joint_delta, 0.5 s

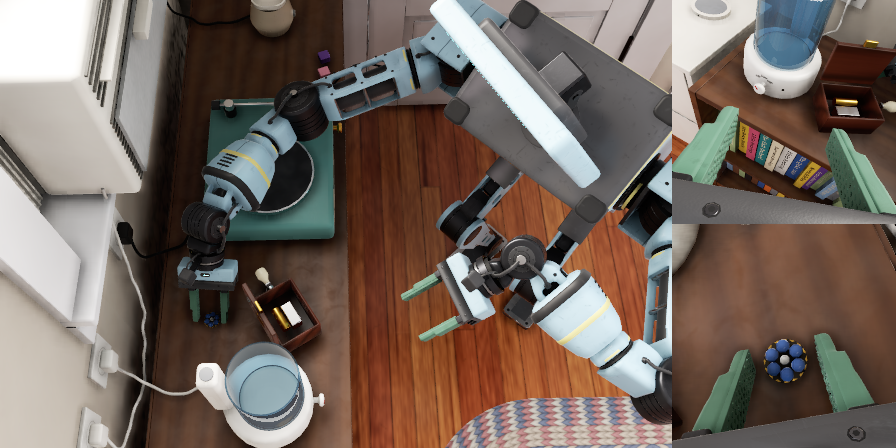R joints 113 36 -70 52 -86 55 -33, 789 -295 19, 49 41 -77, 64 -77 0, 47. L joints 129 36 -76 130 42 -78 -110, 559 46 220, 78 -37 -50, -42 -91 0, 68. Torso joints 192. Camera 931 252 1406, -30 -33 -90, -70 72 -2

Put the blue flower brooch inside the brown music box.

R496495501492501496494495 L500500500500500500500500
